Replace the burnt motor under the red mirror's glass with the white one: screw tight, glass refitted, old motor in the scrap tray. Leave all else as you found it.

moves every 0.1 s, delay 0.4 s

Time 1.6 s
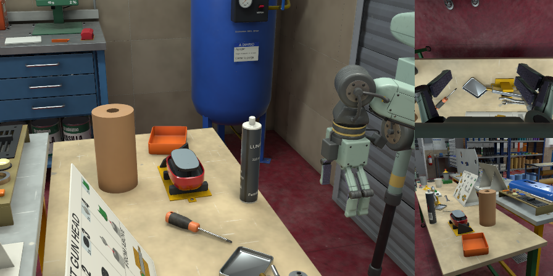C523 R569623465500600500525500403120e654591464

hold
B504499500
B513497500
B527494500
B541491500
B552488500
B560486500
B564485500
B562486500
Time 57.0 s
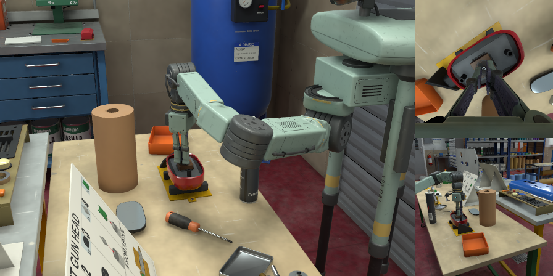C523 R482645563500600500479500402007e521597482

R502500498500454500500
R502500499500454499500e503496499
R502500499500453499500e501501498
R502500499500455500500
R503500500500454500500e500502499
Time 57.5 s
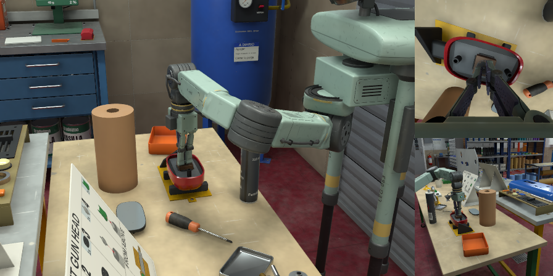C523 R482645562500600500551500414007e525588482

R503500500500453500500
R503500500500453500500e501499500
R502500501500454500500e499503499
R502500501500454499500
R502500501501454500500e500498500
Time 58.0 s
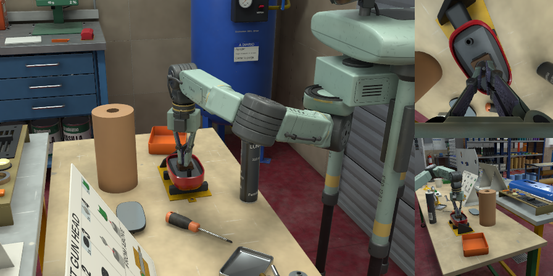C523 R483645561500600500599500485007e526586482

R502500502500454500500e499502500
R501500502500453500500e499501500
R501500502500454500500e497505500
R501500502500453500500
R500500502500454500500e500497501
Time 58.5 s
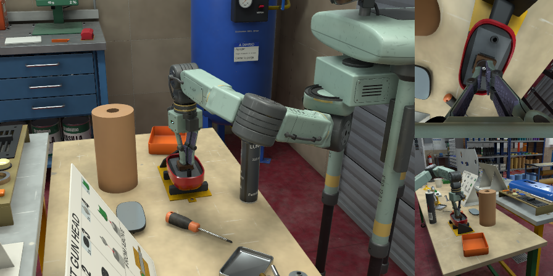C523 R484645561500600500583500556007e527585482

R500500502500453500500e498502501
R500500502500453500500
R499500502500453500500e497504500
R499500502500455500500e497504500
R499500501501463500500
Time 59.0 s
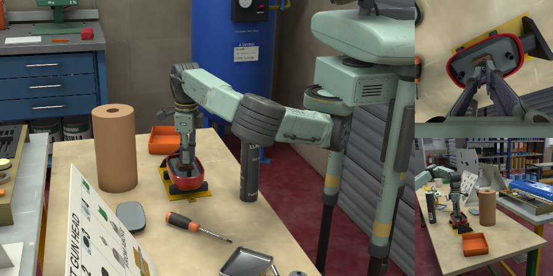C523 R485645562500600500508500600007e526585482

R499500501500471500500
R499500500500480500500e500498501
R500500500500487500500e498505499
R500500500500493500500
hold
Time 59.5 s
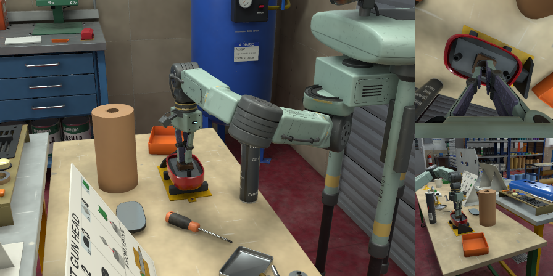C523 R484645563500600500436500577007e525586483

hold
R500500499500507500508
R500500499500515500500
R500500499500524500500
R501500499500532500500
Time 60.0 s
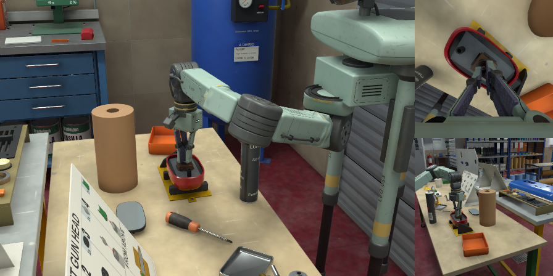C523 R484645564500600500421500561007e525586483

R501500498500544500500
R501500498500552500500e494522497
R500500498500557500500
R500501498500558500500
R499500498500558500500e498509499
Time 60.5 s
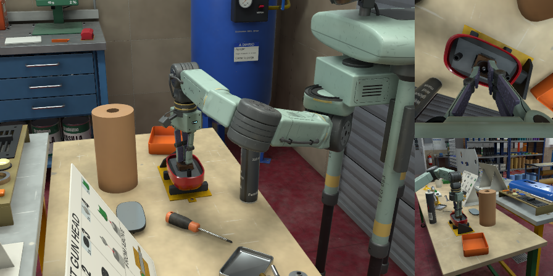C523 R484645563500600500443500582016e524589482

R499500498500558500500e500501500
R499500498500557500500
R499500498500557500500e501499500
R498500499500559500500e500499500
R498500499500559500500e499501501
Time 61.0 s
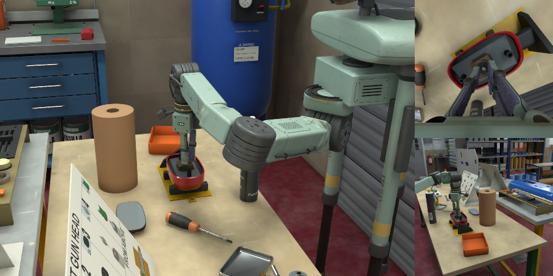C523 R484645562500600500537500593015e522598481

R498500500500558500500e499499501
R497500500500558500500
R498500501500558501500e499498501
R498501502500558500500e500498500
R498500501500558500500
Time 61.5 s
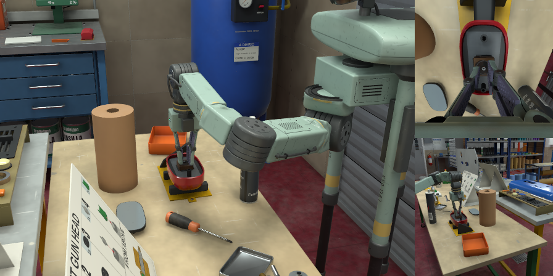C523 R483645561500600500599500517015e522599481

R498500502500558500500e498498502
R499500502500557500500e499497501
R500500502500558500500e498500501
R500500502500559500500e499498501
R500500502500557500500
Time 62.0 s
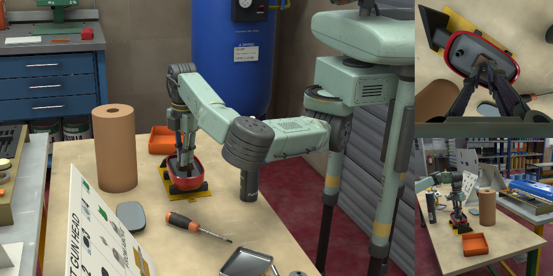C523 R482645562500600500565500424015e521599481

R500499502500549500500
R500500502500540500500
R500501501500527500500
R501501501500516500491
R500500501500507500500
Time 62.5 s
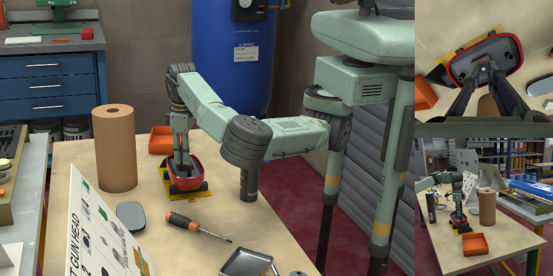C523 R482645563500600500471500404016e520598482

R500500500500501500500
R500500500500493500500
R500500499500483500500
R500500499500470500500
R499500498500458500497
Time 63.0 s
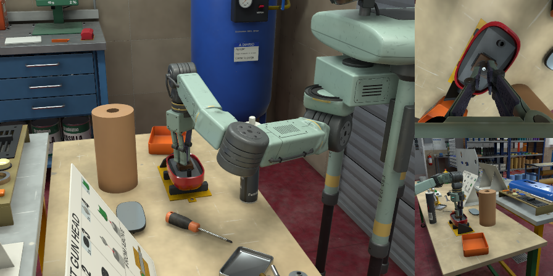C523 R482645563500600500433500426010e518602483

R500500498500453500500e507482498
R500500498500453500500
R500500498500452500500
R501500498500452500500
R501500498500451500500
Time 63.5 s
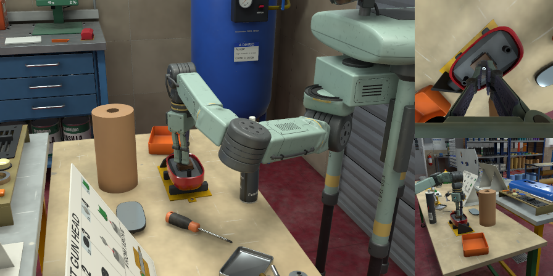C523 R482645563500600500458500409007e520599482

R502500498500452500500
R502500498500452500500
R502500499500451499500e505491500
R502500499500452499500e502499499
R502500500500453500500
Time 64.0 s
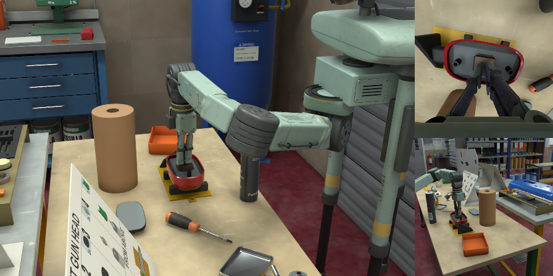C523 R482645562500600500548500412007e524590482

R503500500500453500500e501500499
R503500500500452500500e500502499
R502500501500452500500e500501499
R502500501500452500500e499503499
R502500501500452500500
